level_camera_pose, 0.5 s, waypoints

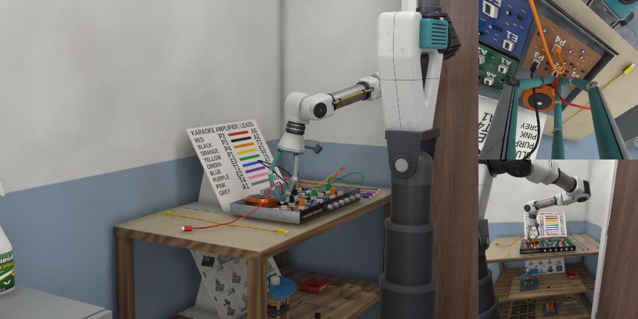R 130 440 2164, -20 98 -3, -54 -13 -83, 3, tips 0 -16 198, 3 1 198, -4 1 198. Base. Camera 1345, 0 15 99, 100 0 0
R533610791480598497446487417003t500500500i500500500m500500500 B500500500

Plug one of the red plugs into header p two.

R533610791480598497446486417030t500522492i471484484m529484484
